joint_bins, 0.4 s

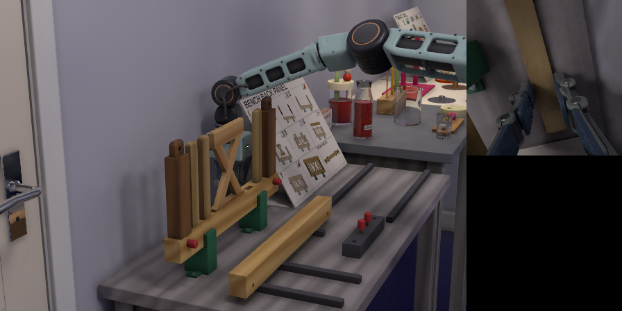R joints 20 83 48 44 128 -67 -79, 706 -42 784, 0 0 -100, 100 6 0, 27. Torso joints 382. Base. Camera -190 1494 1419, 48 -83 -28, -87 -50 -2

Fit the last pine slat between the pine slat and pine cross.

130 110 126 137 138 120 128 0 129 128 128 128
